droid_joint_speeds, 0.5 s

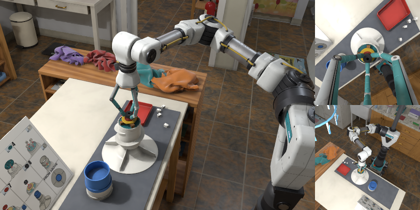R joints 108 33 -92 99 104 -95 -131, 598 -107 225, 0 0 -100, -96 -29 0, 23, tips 0 -18 199, 16 9 199, -15 9 199. Torso joints 350. Base. Camera 322 717 979, 15 -76 -63, -97 -23 4

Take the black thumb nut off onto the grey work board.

[-0.04, 0.00, 0.05, -0.01, -0.02, -0.04, -0.57, 0.95, 0.000, 0.000, 0.000, 0.000, 0.000, 0.000, 0.000, 0.000, 0.000, 0.000, 0.000, 0.000, 0.000]
